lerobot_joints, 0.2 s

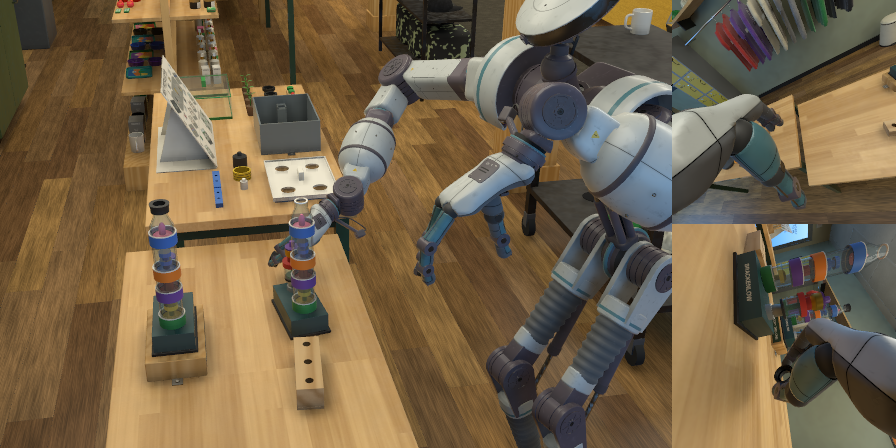R joints 37 79 -49 121 -37 -31 61, 637 -397 66, 70 -30 -64, 61 72 33, 18, tips 22 32 153, 22 86 155, 9 54 86. L joints 102 75 -44 110 77 -89 30, 662 458 503, 1 0 -100, -100 0 -1, 119, tips 22 14 152, 30 -130 154, 6 -130 154. Torso joints 450. Base. Camera 1311 1374 1123, -38 -81 -45, -90 43 -1
{"right_j1.pos": 36.7, "right_j2.pos": 78.9, "right_j3.pos": -48.8, "right_j4.pos": 120.9, "right_j5.pos": -37.1, "right_j6.pos": -30.5, "right_j7.pos": 61.1, "right_grip.pos": 15, "right_thumb_x.pos": 22.5, "right_thumb_y.pos": 31.7, "right_thumb_z.pos": 153.4, "right_index_x.pos": 22.4, "right_index_y.pos": 85.6, "right_index_z.pos": 154.9, "right_middle_x.pos": 8.6, "right_middle_y.pos": 54.4, "right_middle_z.pos": 85.5, "left_j1.pos": 101.9, "left_j2.pos": 75.1, "left_j3.pos": -44.4, "left_j4.pos": 109.8, "left_j5.pos": 77.3, "left_j6.pos": -89.2, "left_j7.pos": 29.6, "left_grip.pos": 100, "left_thumb_x.pos": 21.5, "left_thumb_y.pos": 13.6, "left_thumb_z.pos": 151.9, "left_index_x.pos": 29.9, "left_index_y.pos": -129.6, "left_index_z.pos": 153.6, "left_middle_x.pos": 5.8, "left_middle_y.pos": -130.1, "left_middle_z.pos": 154.5, "t1.pos": 450.0, "forward.pos": 0.0, "left.pos": 0.0, "turn_left.pos": 0.0}

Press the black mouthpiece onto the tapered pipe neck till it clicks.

{"right_j1.pos": 34.1, "right_j2.pos": 79.9, "right_j3.pos": -49.6, "right_j4.pos": 122.5, "right_j5.pos": -44.4, "right_j6.pos": -33.2, "right_j7.pos": 57.9, "right_grip.pos": 2, "right_thumb_x.pos": 22.2, "right_thumb_y.pos": 35.2, "right_thumb_z.pos": 152.3, "right_index_x.pos": 22.9, "right_index_y.pos": 81.9, "right_index_z.pos": 153.9, "right_middle_x.pos": 8.6, "right_middle_y.pos": 54.5, "right_middle_z.pos": 85.8, "left_j1.pos": 102.0, "left_j2.pos": 75.1, "left_j3.pos": -44.4, "left_j4.pos": 109.8, "left_j5.pos": 77.3, "left_j6.pos": -89.2, "left_j7.pos": 29.6, "left_grip.pos": 100, "left_thumb_x.pos": 21.5, "left_thumb_y.pos": 13.6, "left_thumb_z.pos": 151.9, "left_index_x.pos": 29.9, "left_index_y.pos": -129.6, "left_index_z.pos": 153.6, "left_middle_x.pos": 5.8, "left_middle_y.pos": -130.1, "left_middle_z.pos": 154.5, "t1.pos": 450.0, "forward.pos": -0.1, "left.pos": -0.1, "turn_left.pos": 0.0}
